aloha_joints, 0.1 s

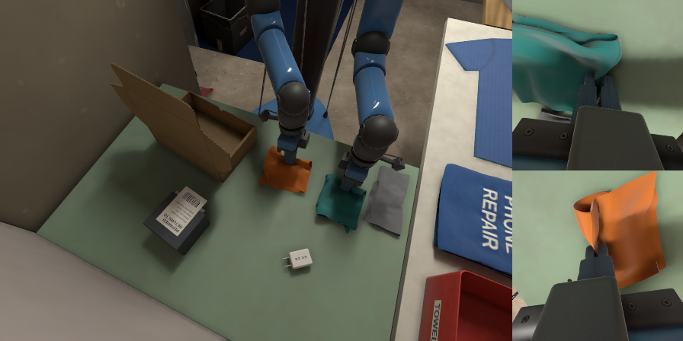R joints -39 39 51 1 -82 -53, 551 167 36, 10 11 -99, 99 3 10, 3. L joints 16 18 83 2 -94 -104, 549 345 16, 11 0 -99, -99 -4 -11, 9. Torso joints 688. Base. Camera 944 262 702, -41 -23 -88, -44 90 -2
[0.282, 0.306, 1.446, 0.028, -1.646, -1.812, 0.10, -0.674, 0.683, 0.887, 0.023, -1.428, -0.929, 0.03, 0.688, 0.000, 0.000, 0.000]

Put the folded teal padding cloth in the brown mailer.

[0.283, 0.307, 1.441, 0.027, -1.645, -1.812, 0.00, -0.675, 0.680, 0.926, 0.012, -1.458, -0.927, 0.00, 0.688, 0.000, 0.000, 0.000]
